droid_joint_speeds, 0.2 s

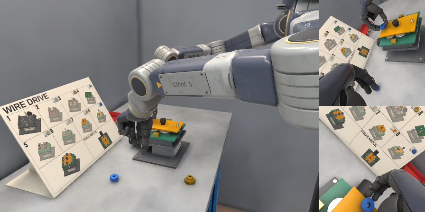R joints 14 67 -83 74 48 -74 50, 547 -3 141, -22 -4 -97, 96 18 -22, 28, tips 16 25 125, 23 67 125, 6 68 125, -10 42 61, -22 40 55. L joints 78 80 -104 102 93 -44 -27, 452 269 171, 0 0 -100, -71 70 0, 31, tips 15 -24 125, 24 -70 125, 6 -70 125, -10 -40 66, -22 -39 59. Torso joints 680. Base. Camera 194 794 486, 34 -88 -33, -93 -36 0

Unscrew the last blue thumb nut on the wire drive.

[-0.42, -0.04, 0.17, -0.21, -0.46, -0.92, 2.20, 0.71, 0.000, 0.000, 0.000, 0.000, 0.000, 0.000, 0.000, 0.000, 0.000, 0.000, -0.005, 0.011, 0.000, 0.000, 0.000, 0.00, 0.01, 0.01, 0.01, 0.01, -0.01, 0.01, 0.67, 0.000, 0.000, 0.000, 0.000, 0.000, 0.000, 0.000, 0.000, 0.000, 0.000, 0.000, 0.000, 0.000, 0.000, 0.000, -0.006, 0.000, 0.000, 0.00]
